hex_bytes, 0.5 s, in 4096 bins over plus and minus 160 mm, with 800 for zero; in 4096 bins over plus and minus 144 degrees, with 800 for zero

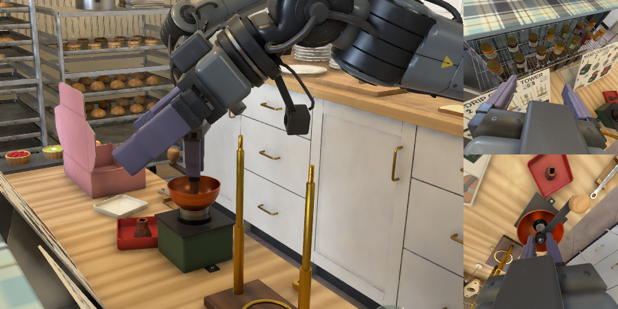R -69 370 1061, 0 100 0, 15 0 99, 24. L -88 160 541, -76 64 1, 2 0 100, 94. Base. Camera 564, 0 31 95, 100 -1 0

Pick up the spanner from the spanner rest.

80283971480080080EA18800800800800800800000800800800
